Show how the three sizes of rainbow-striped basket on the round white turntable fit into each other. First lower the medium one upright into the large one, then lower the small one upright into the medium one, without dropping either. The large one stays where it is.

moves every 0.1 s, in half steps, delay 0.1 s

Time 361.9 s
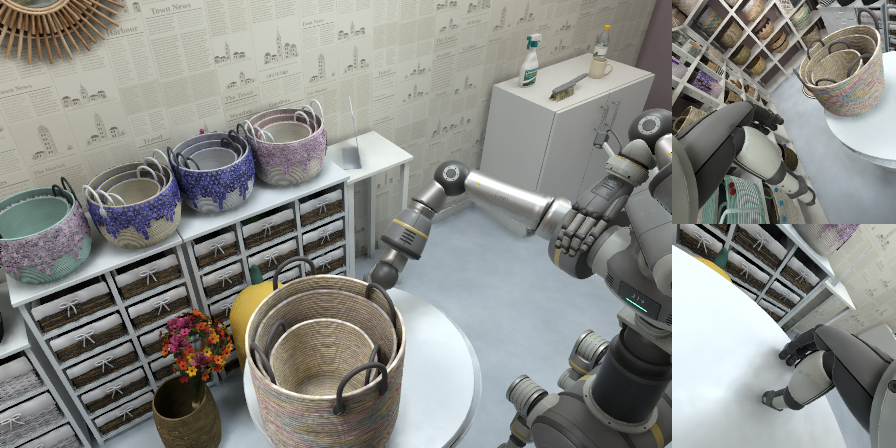C537 R517776519499600500483500599044t513511605i518568605m503568605r489569602l477570591e571683534 L604645427500600500584500554081t513510603i518411604m503410605r489410602l476412586e652633372

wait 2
R500502500m500501500
R500504500
R497504501
R495504502500498500500m500501500
R492504503500496500500
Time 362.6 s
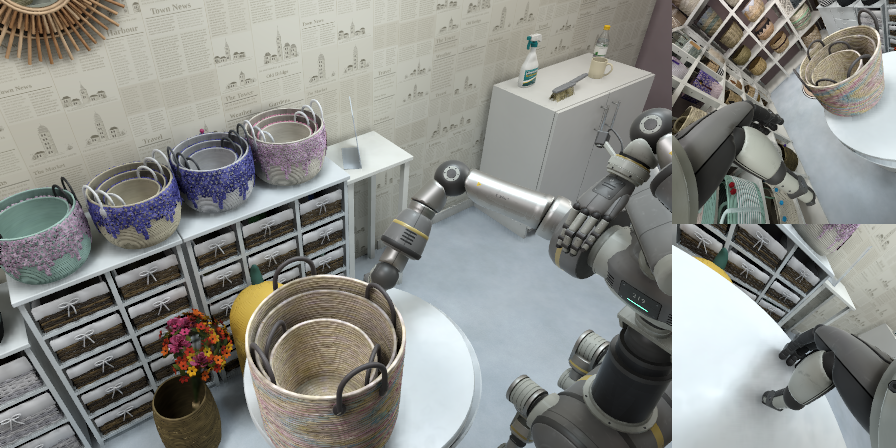C537 R517776519499600500483500599044t512511605i518568605m503568605r489569602l477570591e571683534 L604645427500600500584500554081t513510603i518411604m503410605r489410602l476412586e652633372

R488504501500494500500
R486504502500492500500
R483504503500492500500t502501500
R482504505500492500500t502501499
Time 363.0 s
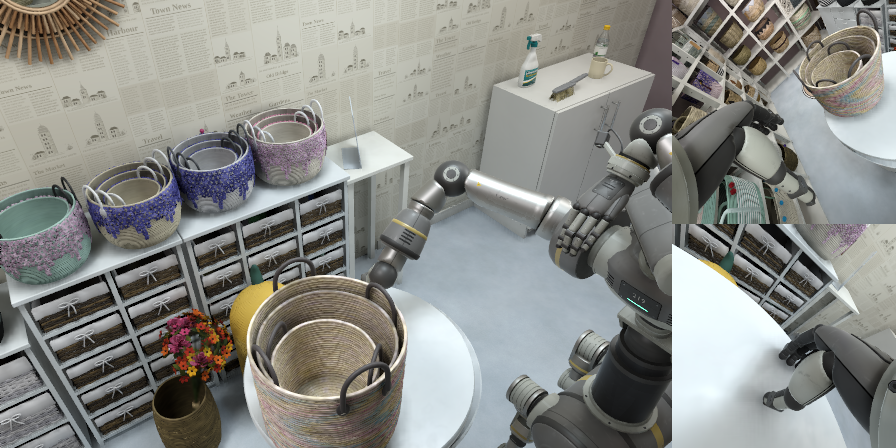C537 R515776519499600500479500598045t511510605i518568605m503568605r489569602l477570591e570683533 L604645427500600500584500554081t513510603i518411604m503410605r489410602l476412586e652633372

R483504503502492501500
R483504503502492501500t502501499
R486504502500492500500t501500500
R488504503500494500500t500500501m501501500
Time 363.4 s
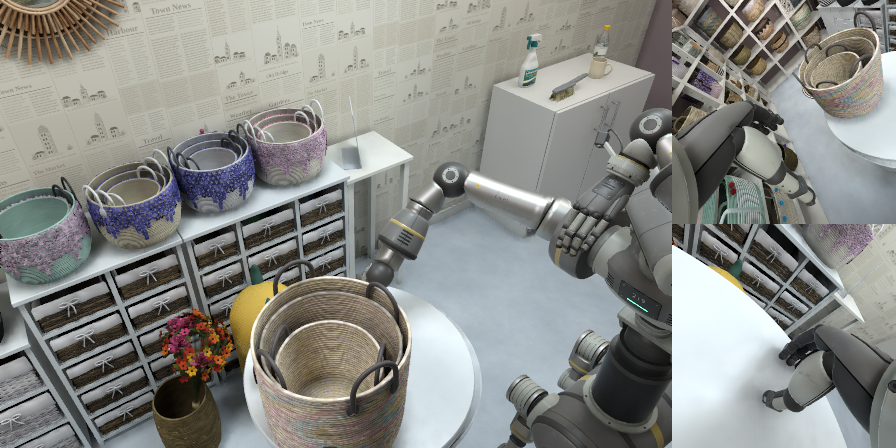C537 R512776520499600500473499596044t513511604i518568605m503568605r489569602l477570591e570683532 L604645427500600500584500554081t513510603i518411604m503410605r489410602l476412586e652633372

R490504502500496500500
R493506501
R496506500500498500500
Rt501500500m499500500
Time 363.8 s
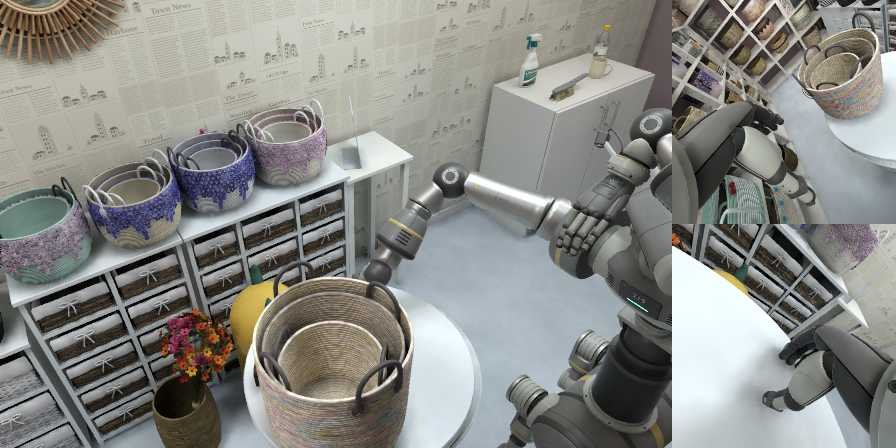C537 R510776520499600500470499595045t512511604i518568605m504568605r489569602l477570591e569684532 L604644427500600500584500554081t513510603i518411604m503410605r489410602l476412586e652633372

hold
Rt502500500
Rm500499500
R500496500
R500478500t503500501
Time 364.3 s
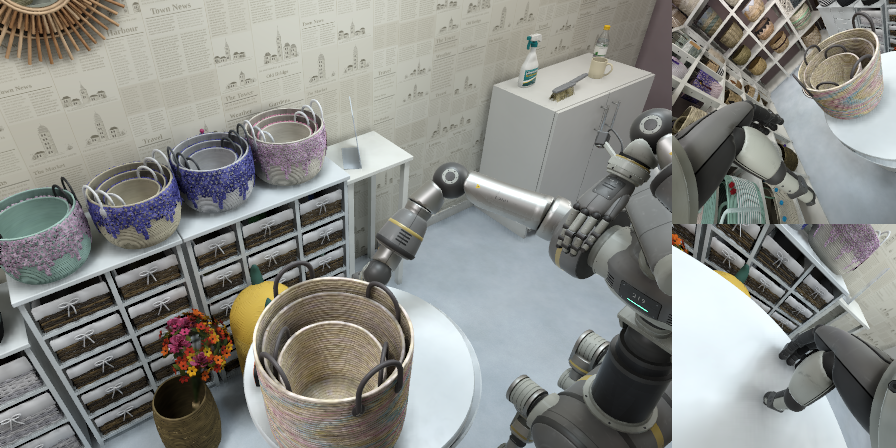C537 R509776520499600500469500595045t511511604i518568605m503568605r489569602l477570591e569684532 L604645427500600500584500554081t513510603i518411604m503410605r489410602l476412586e652633372

R501454503500500500500t501500500m500500501
R506438505m500501500
R512432512t499498500i500502500m500502500r500501500l500502500
R517434519
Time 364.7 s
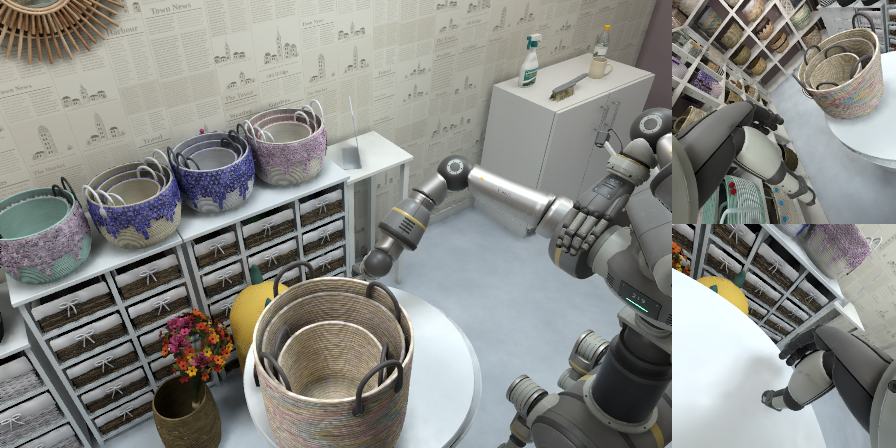C537 R510766521498600500469500595045t513511604i518568605m503568605r489569602l477570591e573681536 L604644427500600500584500554081t513510603i518411604m503410605r489410602l476412586e652633373

R521432525t499497500i500503500m500503500r500503500l500503500
R523430526
R527426528t500497500i500503500m500503500r500503500l500503500
R528422531t500497500m500503500r500503500e546570557
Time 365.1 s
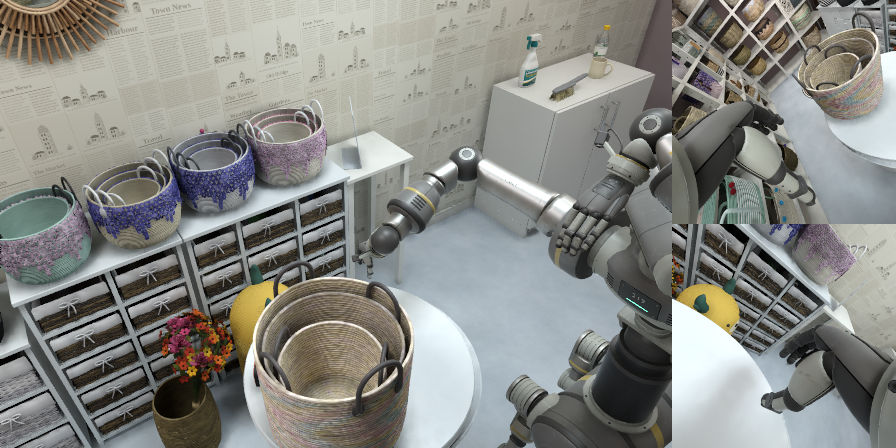C537 R515750526498600500469500595051t512508605i518571605m503571605r489571602l476574591e582681548 L604644427500600500584500554081t513510603i518411604m503410605r489410602l476412586e652633372

R525422527t500497500i500503500m500503500r500503500l501502500e541614544
R525426527t500497500i500503500m500503500r500503500l501502500e527616522
R524436524e517566510
R517450519t500497500i500502500m500502500r500502500l500501499e513506510
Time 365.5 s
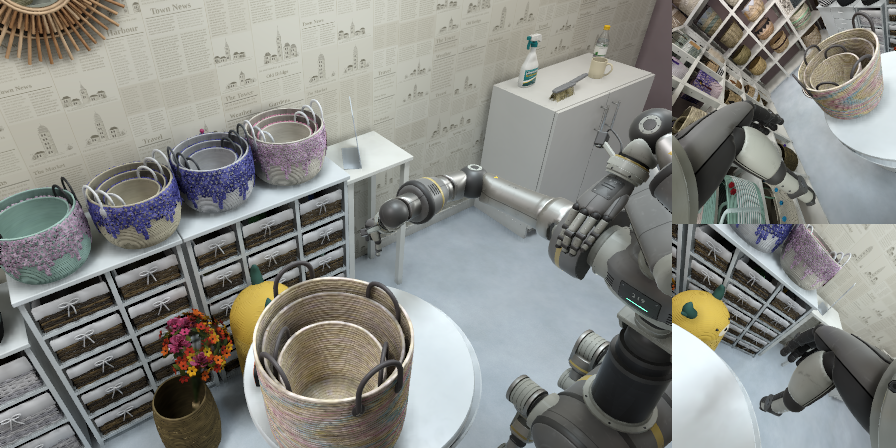C537 R520734532499600499469500595058t512504605i518575605m503575605r489575602l477576591e591702557 L603645427500600500584500554081t513510603i518411604m503410605r489410602l476412586e652633372

R513466515t500498500e508478511
R507476508e505476509
R503486504e504484506
hold
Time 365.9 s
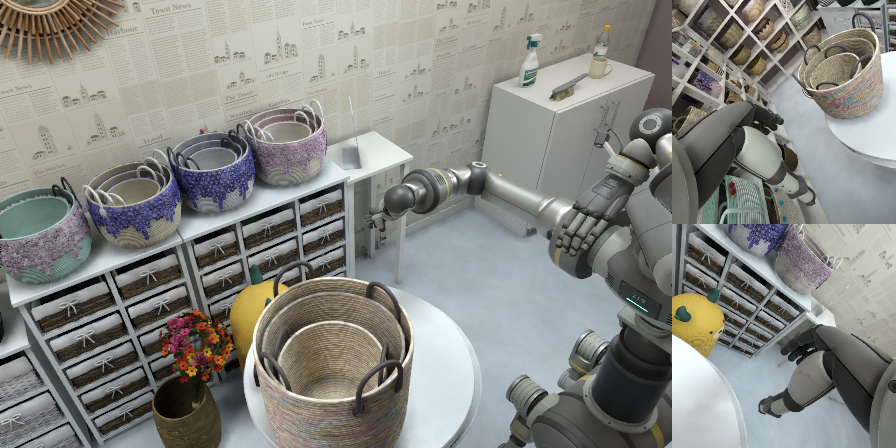C537 R523727535499600500469500595061t512502605i518576605m503576605r489576602l478575592e593701559 L604645427500600500584500554081t513510603i518411604m503410605r489410602l476412586e652633372

hold
hold
hold
hold
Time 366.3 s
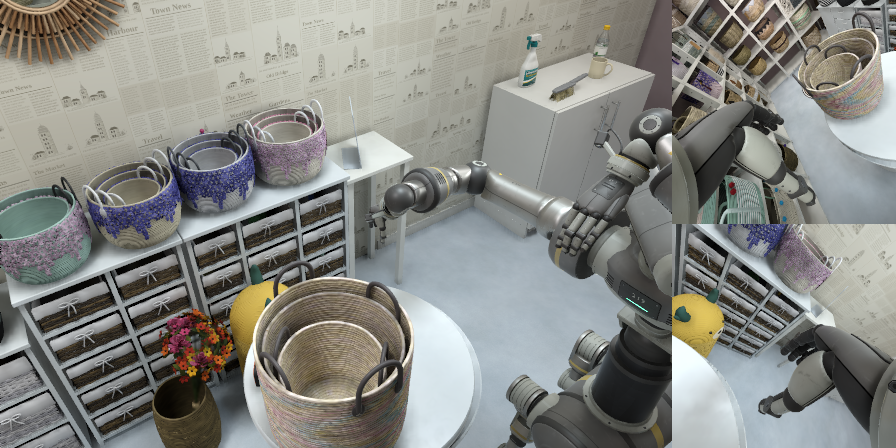C537 R523727535499600500469500595061t512502605i518576605m503576605r489576602l478575592e593700559 L604645427500600500584500554081t513510603i518411604m503410605r489410602l476412586e652633372

hold
hold
hold
hold
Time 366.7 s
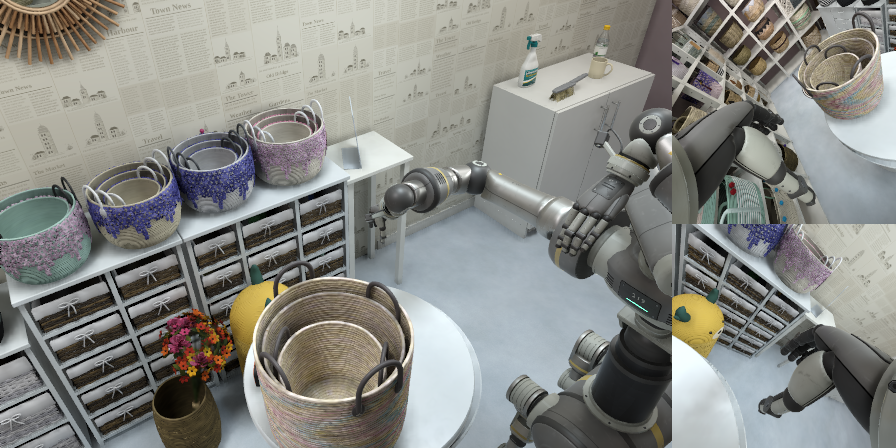C537 R523727535499600500470500595061t512502605i518576605m503576605r489576602l478575592e593700559 L604645427500600500584500554081t513510603i518411604m503410605r489410602l476412586e652633373

done
